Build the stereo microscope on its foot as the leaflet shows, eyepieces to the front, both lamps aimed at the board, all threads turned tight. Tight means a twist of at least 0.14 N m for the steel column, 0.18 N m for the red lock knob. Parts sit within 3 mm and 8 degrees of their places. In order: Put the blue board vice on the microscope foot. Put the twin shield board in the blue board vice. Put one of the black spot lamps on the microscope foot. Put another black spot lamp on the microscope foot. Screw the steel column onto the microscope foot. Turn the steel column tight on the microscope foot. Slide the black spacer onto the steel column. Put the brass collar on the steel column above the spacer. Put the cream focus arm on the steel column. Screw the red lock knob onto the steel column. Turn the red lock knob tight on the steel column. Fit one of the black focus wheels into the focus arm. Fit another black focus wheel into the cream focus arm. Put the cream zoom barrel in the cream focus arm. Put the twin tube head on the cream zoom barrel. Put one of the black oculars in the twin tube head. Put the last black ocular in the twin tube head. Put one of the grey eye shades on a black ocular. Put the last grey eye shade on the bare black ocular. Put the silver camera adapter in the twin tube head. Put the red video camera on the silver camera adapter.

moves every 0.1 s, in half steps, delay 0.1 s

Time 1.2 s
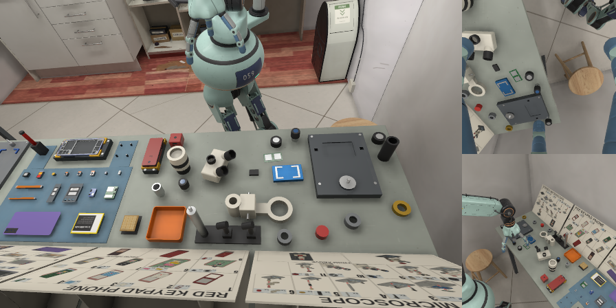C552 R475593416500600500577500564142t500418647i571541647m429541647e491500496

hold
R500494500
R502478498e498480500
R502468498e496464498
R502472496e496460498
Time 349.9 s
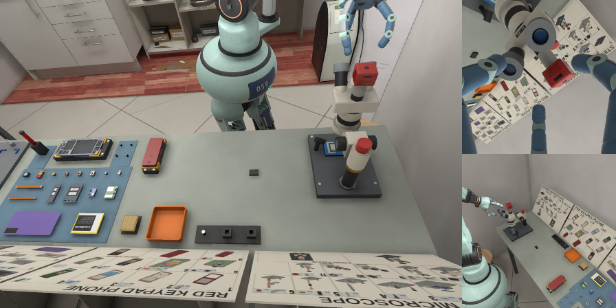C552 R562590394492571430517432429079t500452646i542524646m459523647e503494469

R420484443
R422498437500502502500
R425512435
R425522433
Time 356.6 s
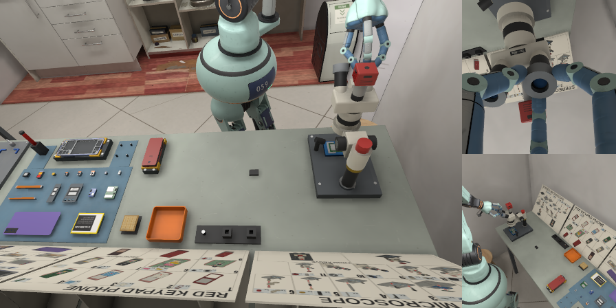C552 R570604393497571429569450447032t500477646i522512646m479512646e516497463

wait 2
Rt500504498i495497498m505497498
Rt500499500i499500500m501500500
Rt500498500i502501500m498501500
Rt500496500i504502500m497502500
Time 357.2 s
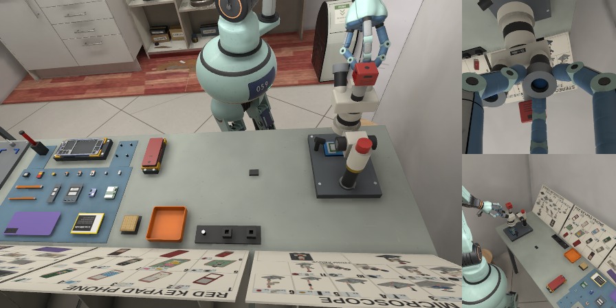C552 R570604393497571429569450447035t500475646i522513646m478513647e516497463

Rt500491500i507504500m493504500
hold
hold
Ri501501500
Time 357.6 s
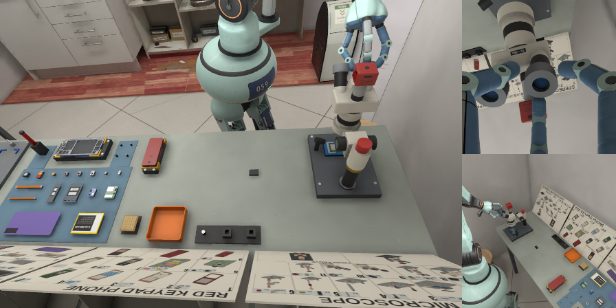C552 R570604393497571429569450447050t500467646i529516646m472516647e516497463

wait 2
Rt500504500i496498500m504497500
hold
Rt500504500i496498500m504498500
Rt500504500i496498500m505498500
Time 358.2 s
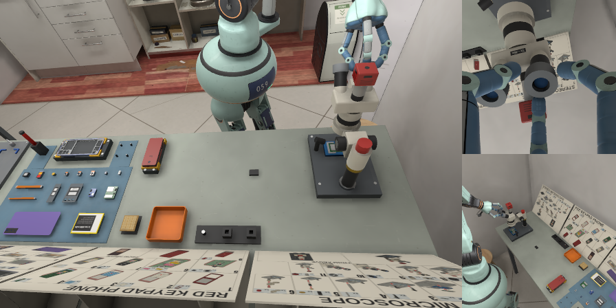C552 R570604393497571429569450447045t500470646i526515646m474515647e516497463

Rt500504500i496498500m504498500
Rt500504500i496498500m504497500
Rt500504500i496498500m504497500
Rt500504500i501500500m501500500
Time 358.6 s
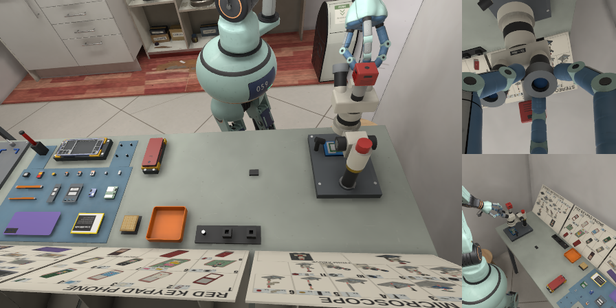C552 R570604393497571429569450447036t500474646i523514647m477513647e516497463

Rt500504500
Rt500502499i496497498m505497498
Rt500504498i490494496m510494496
Rt500503498i491495497m508495497
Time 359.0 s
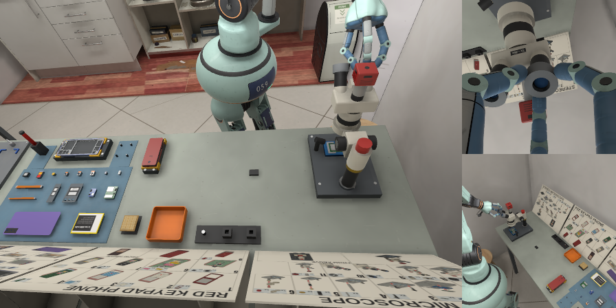C552 R570604393497571429569450447034t500476646i523513646m478513647e516497463

Rt500504498i491496497m508495497
Rt500505498m509496496
hold
Ri491496497
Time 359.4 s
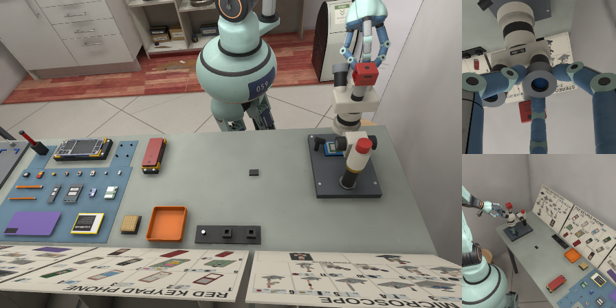C552 R570604393497571429569450447033t500476646i522513646m478511646e516497463

Rt500506498
Rm510496497
Ri490496497
Rm510495496
R500500502500498500500t500506498m511495496
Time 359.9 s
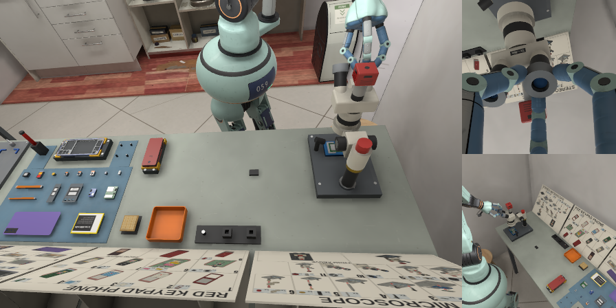C552 R570604393497571429569450447033t500477646i522513646m478512647e516497463

Ri490495496
R498500500500498500500i490494496
Ri489494496
Rt500507497m512495495
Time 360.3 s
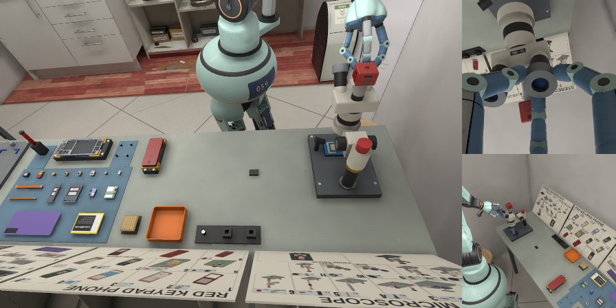C552 R570604393498571429570450448033t500477646i522513646m478512647e515497463

hold
hold
Rt500503499i494497498m506497498
Rt500499500i499500500m500499500
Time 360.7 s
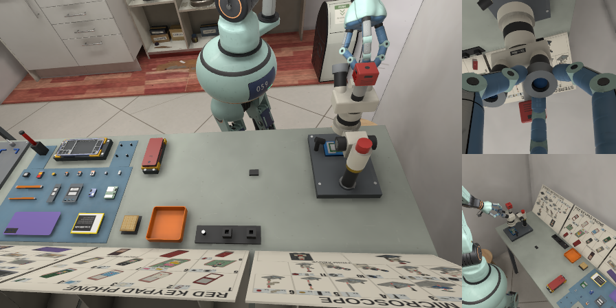C552 R570604393498571429570450448032t500477646i522513646m479512647e515497463

Rt500498500i502501500m498501500
Rt500496500i504502500m497502500
Rt500491500i507504499m493505499
Ri506503500
